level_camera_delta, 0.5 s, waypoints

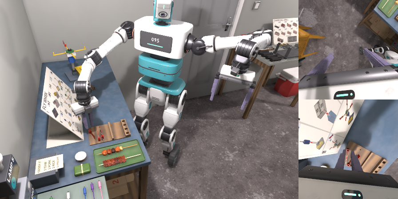R -300 805 800, 0 100 1, 78 -1 63, 21. L 385 546 723, 0 100 0, -89 0 45, 128. Base. Camera 871, 3 60 80, 100 -5 0

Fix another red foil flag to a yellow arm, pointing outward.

R500542498499502500500 L500500500500500500500
